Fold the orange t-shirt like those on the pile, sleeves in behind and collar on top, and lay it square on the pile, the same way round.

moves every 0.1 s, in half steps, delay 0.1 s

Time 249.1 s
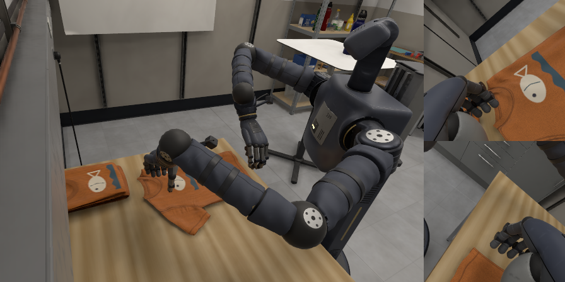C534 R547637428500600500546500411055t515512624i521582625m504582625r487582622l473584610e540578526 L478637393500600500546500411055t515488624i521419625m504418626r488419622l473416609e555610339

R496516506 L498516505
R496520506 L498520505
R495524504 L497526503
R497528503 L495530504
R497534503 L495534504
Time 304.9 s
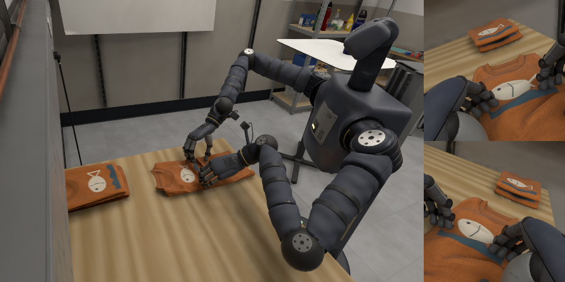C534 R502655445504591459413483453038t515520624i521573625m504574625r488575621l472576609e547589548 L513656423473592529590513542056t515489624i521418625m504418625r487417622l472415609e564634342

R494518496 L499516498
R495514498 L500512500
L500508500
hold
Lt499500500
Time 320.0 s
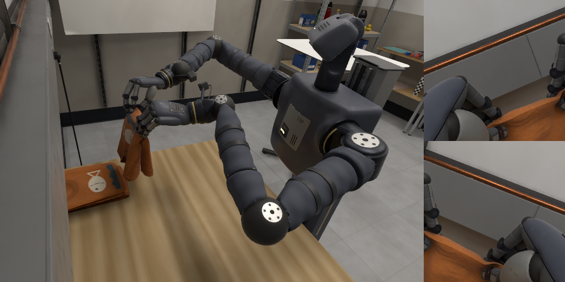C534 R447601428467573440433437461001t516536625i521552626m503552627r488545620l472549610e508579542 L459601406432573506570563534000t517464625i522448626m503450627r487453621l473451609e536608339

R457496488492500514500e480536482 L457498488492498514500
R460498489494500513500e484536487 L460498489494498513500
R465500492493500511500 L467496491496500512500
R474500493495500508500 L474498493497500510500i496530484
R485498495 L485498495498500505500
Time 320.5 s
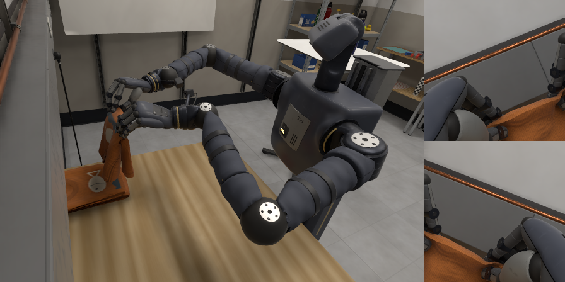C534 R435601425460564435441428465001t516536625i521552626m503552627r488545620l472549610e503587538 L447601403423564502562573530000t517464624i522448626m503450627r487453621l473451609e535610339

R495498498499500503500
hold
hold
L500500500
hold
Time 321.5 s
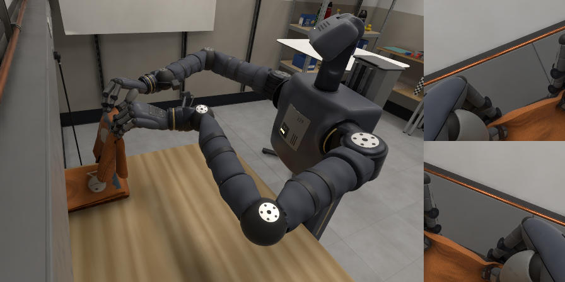C534 R433601425458563434442426466001t516536625i521552626m503552627r488545620l472549610e502589537 L445600402422563501560574529000t517464624i521448626m503450627r487453621l473451609e535610339

hold
hold
hold
hold
hold
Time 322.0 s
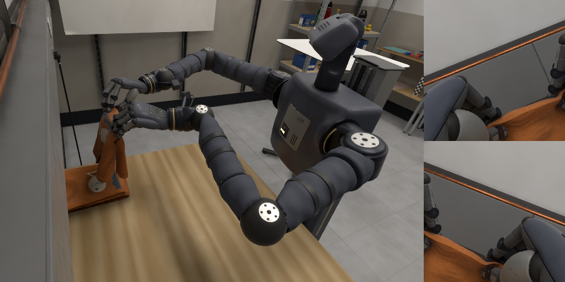C534 R433601425458563434442426466001t516536625i521552626m503552627r488545620l472549610e502589537 L445600402422563501560574529000t517464624i521448626m503450627r487453621l473451609e535610339

hold
hold
hold
hold
hold
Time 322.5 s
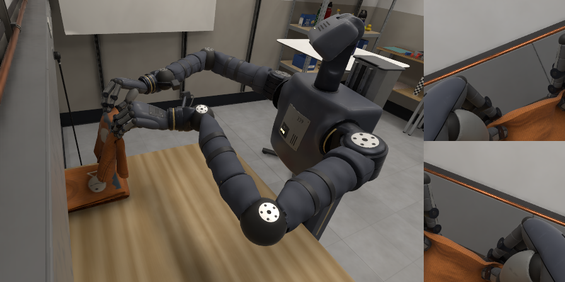C534 R433601425458563434442426466001t516536625i521552626m503552627r488545620l472549610e502589537 L445600402422563501560574529000t517464624i521448626m503450627r487453621l473451609e535610339

hold
hold
hold
hold
hold
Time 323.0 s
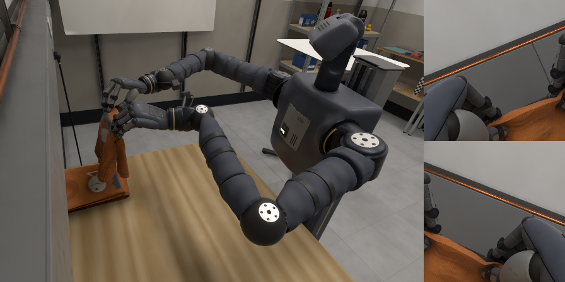C534 R433601425458563434442426466001t516536625i521552626m503552627r488545620l472549610e502589537 L445600402422563501560574529000t517464624i521448626m503450627r487453621l473451609e535610339

R573508541 L573508541e498506505
R643516579 L643516579e491516516
R579494545 L579496545e493504511
R436464466 L437466468e500478494
R344470409 L344470409e503470486
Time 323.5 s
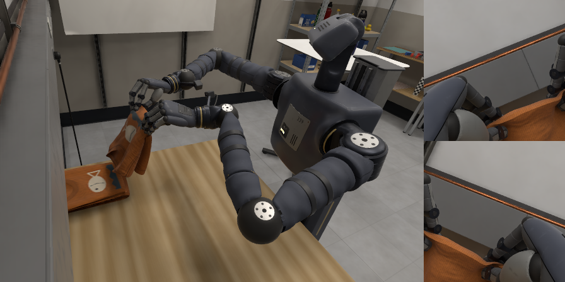C534 R450601435457562434443425466001t516536625i521552626m503552627r488544620l472549610e511592549 L462601412422562502560575529000t517464624i521448626m503450627r487453621l473451609e534611341

R337490401 L336492397e499480496
R362500423 L361500419e493492509
R409544455 L410544454e496520512
R448612475 L449612472e507558508
R455676476 L456676474e514588514
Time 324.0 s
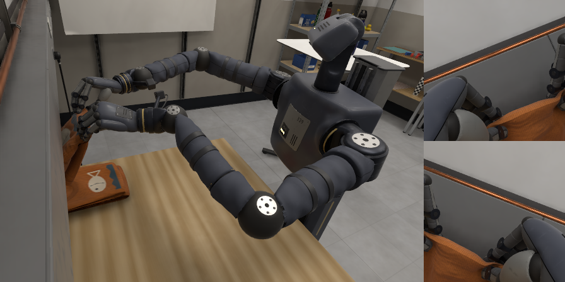C534 R415600414459563434443426465001t516536625i521552626m503552627r488544620l472549610e494588520 L427601392422563501560574529000t517464624i521448626m503450627r487453621l473451609e534608341

R447698473 L448698470e512598532
R468652484 L468648484e509570529
R501574502 L503570501
R527514515500500500500 L529516515502500499500
R538508522502500495500 L539510519502500495500
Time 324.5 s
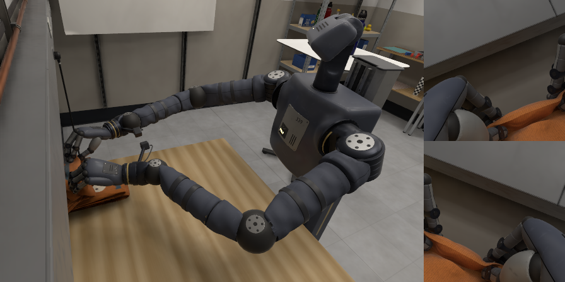C534 R406639410459563434442426465001t516536625i521552626m503552627r488544620l472549610e495622507 L418638387422563502560574529000t517464624i521448626m503450627r487453621l473451609e536626346

R541514523505502490500 L540514521505500490500
R541516523507500489500 L541516523506500487500
R543514524506500487500 L543514523506500487500e508500488
R543512524506500487500 L543512523507500489500e507500489
R540514521507500489500 L538510522507500489500e506502493
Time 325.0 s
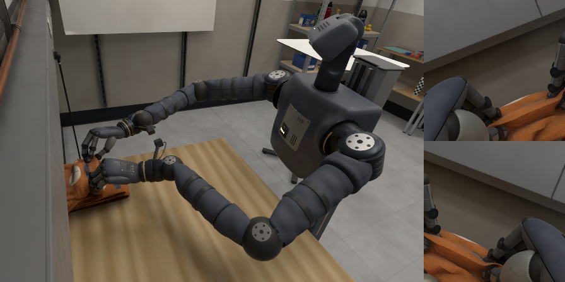C534 R417642416464568437437432463001t516536625i521552626m503552627r488544620l472549610e497618520 L429642393428569504566568532000t517464624i521448626m503450627r487453621l473451609e540629343

R534512517507500489500 L533512520505500490500e505504496
R521508511 L521506511504500494500
hold
L500500500
hold
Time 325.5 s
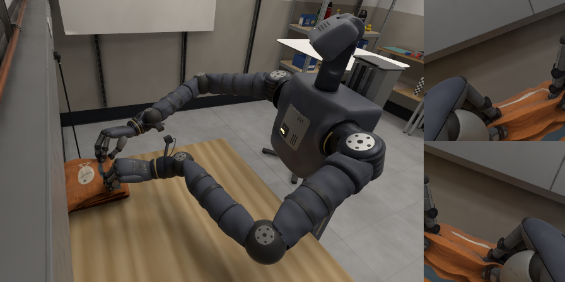C534 R424645420468573440432438461001t516536625i521552626m503552627r488544620l472549610e498614526 L437644397432573507570562535000t517464625i521448626m503450627r487453621l473451609e541630342

hold
hold
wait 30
R508498504 L508500504
R515498507 L515498507
R519498510 L519498510
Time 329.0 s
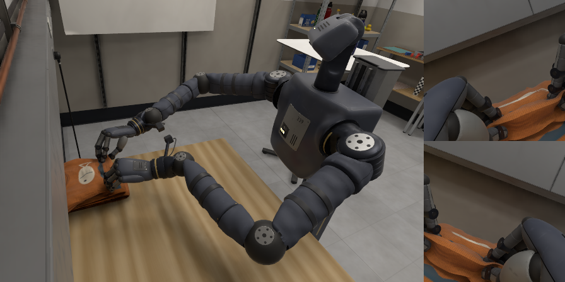C534 R425644421468573440432438461001t516536625i521552626m503552627r488544620l472549610e498613526 L438645398432573507571562535000t517464625i521448626m503450627r487453621l473451609e541630342

R518500513 L519498510
R517502511 L517502511
R516502509 L516502509
R514500508 L514502510
R513500506 L511502507
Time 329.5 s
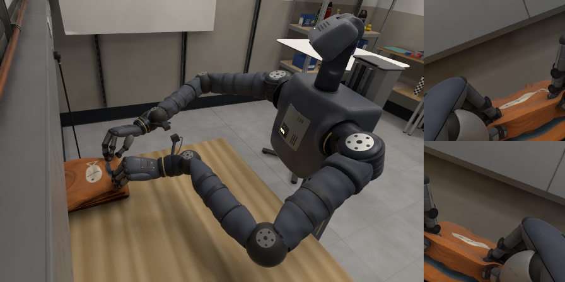C534 R430645423468573440432438461001t516536625i521552626m503552627r488544620l472549610e501614531 L442645400432573507570562535000t517464625i521448626m503450627r487453621l473451609e542631342

hold
L503500501
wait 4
Rt505546473 Lt505455474
R500502500t504538480i498479490m502489493r500504501l498505501 Lt503462481i497523489m502509494r499495502l498495502
Rt500509496i500506500m501512499r498521504l496519503 L500500500t500491497i500497500m501487500r498479504l495482504
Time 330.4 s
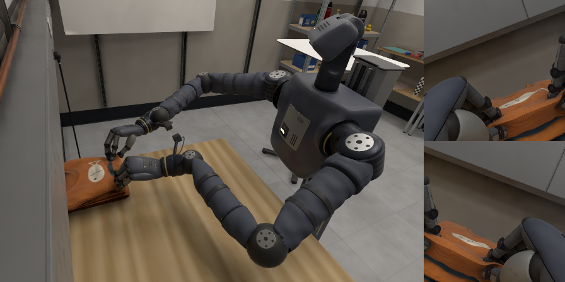C534 R431645424468573440432438461001t516536625i521552626m503552627r488545620l472549610e501615532 L443645401432573507571562535000t517464625i521448626m503450627r487453621l473451609e542632341

Rt499474501i500534501m501534499r497537504l498536501 L500502500t498525501i500468501m500465500r499465502l498462500
Rt499462500i500538499m501537499r500536501l501532498 Lt498537500i499465500m501461499r500465499l502465497
Rt499461499i500531497m501527498l502521496 Lt499539499i498471498r502478498l503478496
Rt500482498i500513497r502512498l502513496 Lt500518498i499484497r502488498l502488497
Rr501508499l501510496 Lt500504499i500493498r501493498l501494498
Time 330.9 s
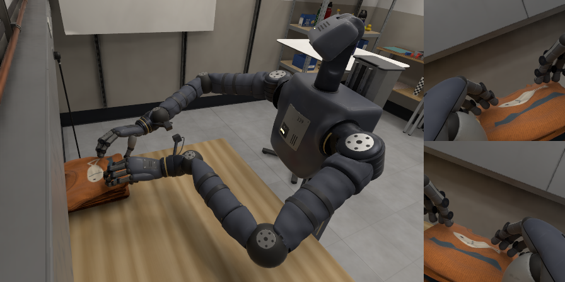C534 R431645424469573440432438461074t515502624i521591625m504591626r487586623l471585610e501615532 L443645401432573507571562535073t515499625i520412626m504409626r487412623l471410609e543632342

Rr500506499
R502500499501498497500t500501500i500499500l501503499 L503500501501500497500
R504500500502498495500l501499501 L503500501502500495500
R505500502504500494500l501499501 L505498502502500495500
R505500502504500494500l501500500 L505498502502500495500
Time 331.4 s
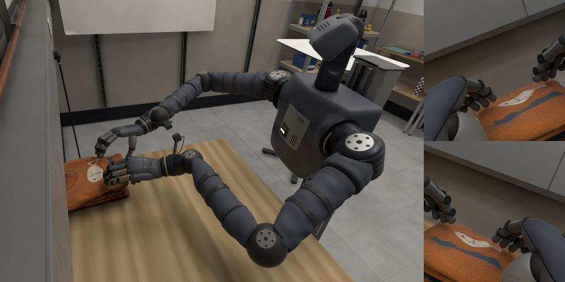C534 R432645424471575441430441459077t515501624i521593625m504593625r487593622l473593608e501612532 L444645401434575508572559536077t515499624i521407625m504407625r487407621l472406607e542632342

R503498503504500494500l500501499 L505498502504500492500
R503498503504500494500 L504498500504500492500
R505498502504500494500 L505498502504500492500
R505496502504500492500l500499501 L505496502504500494500e495488498
R505496502504500492500 L503496503504500494500
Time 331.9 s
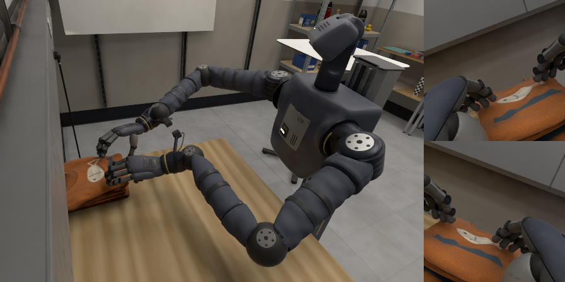C534 R433645425475578443428446457077t515501624i521592625m504593625r487593622l473594607e500607532 L445645402439579510576554537077t515499624i521407625m504407625r487407621l472406607e542631341

R505496502504500494500l500499501 L504496500504500492500
R505496502504500494500l500501500 L505496502504500492500
R505494502504500492500 L505494502504500494500
R504496500504500492500 L505496502504500494500
R504496500504500494500 L505496502504500494500
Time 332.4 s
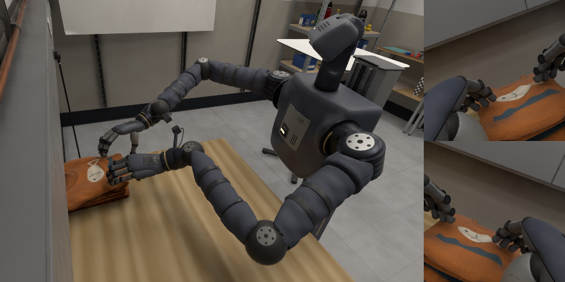C534 R434644425480582446424452456077t515501624i521592625m504593625r487593622l473594607e499599531 L447644403444582513579548539077t515499624i521407625m504407625r487407621l472406607e541629341

R505498502504500494500 L503498501504500492500
R505498502504500494500 L503496503502500493500
R505496502504500492500 L505496502502500495500
R505496502504500492500 L505498502504500494500
R505496502504500494500e499464492 L504498500504500492500
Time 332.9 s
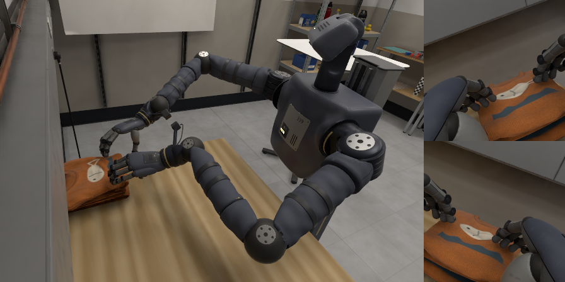C534 R435643426485584448421459455077t515501624i521592625m504593625r487593622l473594607e498592530 L448643403449584516581542541077t515499624i521407625m504407625r487407621l472406607e540628341

R504498500504500494500 L505498502504500492500
R503496503504500494500 L505496502504500494500
R503498503504500494500 L505496502504500494500
R505496502504500492500 L503496503504500492500
R505498502504500492500 L503496503504500492500
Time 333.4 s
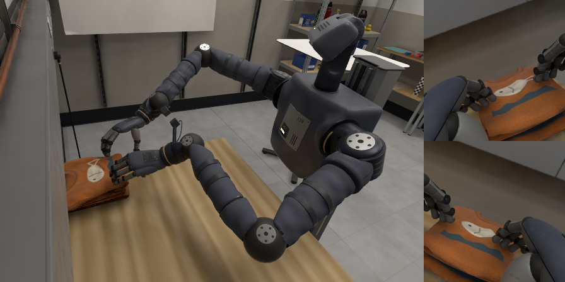C534 R437643427490587451419465453077t515501624i521592625m504593625r487593622l473594607e498584528 L449643404454587519584535542077t515499624i521407625m504407625r487407621l472406607e540627341

R505496502504500494500 L504496500504500494500
R504496500504500494500 L504498500504500494500
R504496500502500495500 L504498500
hold
hold
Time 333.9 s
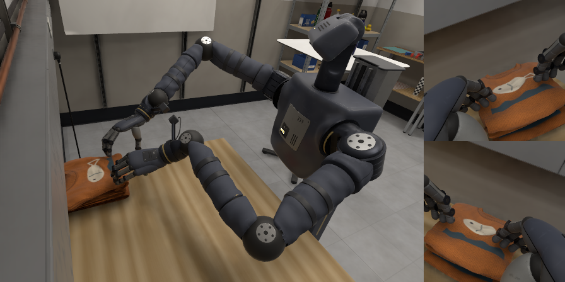C534 R438642427495589454417470453077t515501624i521592625m504593625r487593622l473594607e498576524 L450642404458588521585530543077t515499624i521407625m504407625r487407621l472406607e539626341

hold
hold
Re499508503
Re500520513
Re500532517 L500500500499500498500
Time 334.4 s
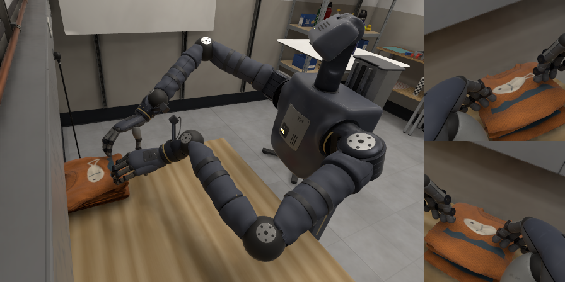C534 R438642427495589454417470452077t515501624i521592625m504593625r487593622l473594607e498576525 L450642404458588521585530543077t515499624i521407625m504407625r487407621l472406607e539626341

Re499544520
Re498550518
Re499548515 L500500500
Re501550515
Re503550514
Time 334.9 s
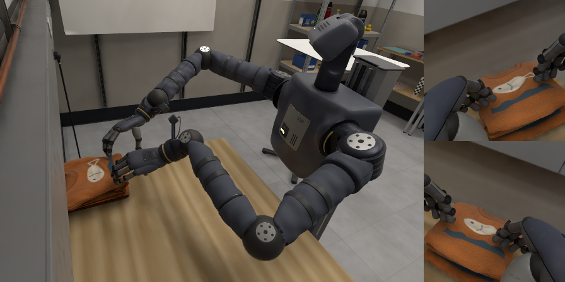C534 R438642427495589454417471452077t515501624i521592625m504593625r487593622l473594607e498587529 L450642404459589521586529543077t515499624i521407625m504407625r487407621l472406607e539626341

R500500500e502554510 Le499496498
Re503556507 Le500494500
Re504552505
Re505556502
Re506556500
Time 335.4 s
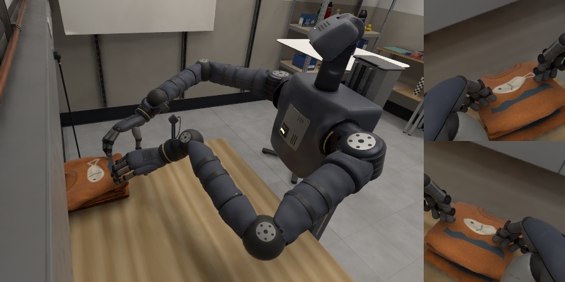C534 R438642427495589454417471452077t515501624i521592625m504593625r487593622l473594607e499601532 L450642404459589521585529543077t515499624i521407625m504407625r487407621l472406607e539625341

Re507558497
Re506550493
R500492500503500497500e500528489 L500490500501500497500
R498478501505500496500 L499478498502500495500
R497468499506498493500 L499468498504500492500
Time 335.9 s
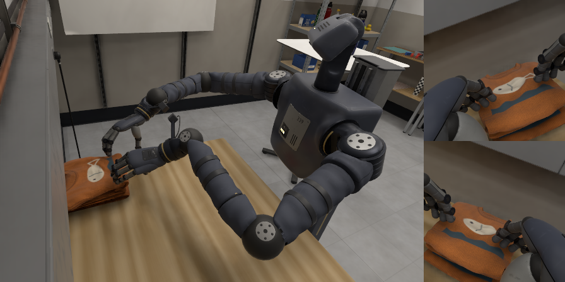C534 R438641428496589455417472452077t515501624i521592625m504593625r487593622l473594607e500613531 L450641405460589522586528543077t515499624i521407625m504407625r487407621l472406607e539625341

R497464499508498493500 L499464496503500490500
R494460500507500491500 L498460494504500488500
R491456503509500490500 L497458493503500486500
R489454504511500489500 L497454491503502486500
R486454503510500488500 L497454486503502486500e487460500
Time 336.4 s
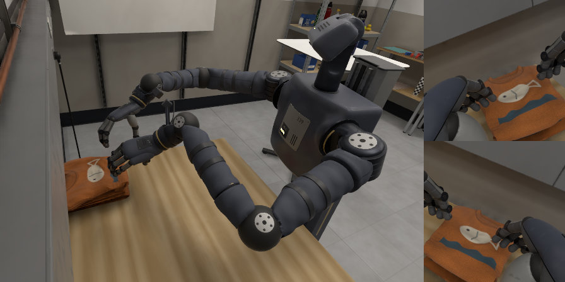C534 R437631428504592462415483450077t515501624i521592625m504593625r487593622l473594607e497607527 L450631403470592525588517544077t515499624i521407625m504407625r487407621l472406607e536619342

R484454504510500488500 L497454482505500485500e489460500
R483456506511500489500 L497456480505500485500e490462502
R479458508509498490500 L497458480503502486500
R478460508509498490500 L496460478503502486500
R479464508509500490500 L495464476503500486500
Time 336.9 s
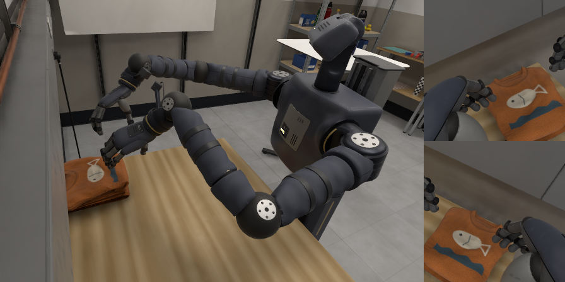C534 R432619430514594470415496448077t515501624i521592625m504593625r487593622l473594607e494599519 L450619398483594528590504543077t515499624i521407625m504407625r487407621l472406607e533609343

R479468508509500490500 L495468476504500488500
R480472510507500491500 L496472478503500490500
R482476509506500493500 L497476482501500491500
R489486504 L498484488
R496494501502500499500 L499494496501500497500
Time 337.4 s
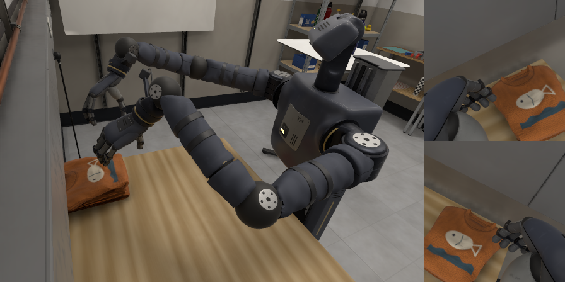C534 R427612433522595476415507448077t515501624i521592625m504593625r487593622l473594607e491592511 L449612393492595531590494543077t515499624i521407625m504407625r487407621l472406607e532602344

hold
hold
R497502503497506497500 L501502497505494502500
R496506506493512492500 L502506493511488502500
R494508507489516487500 L501508491516486503500
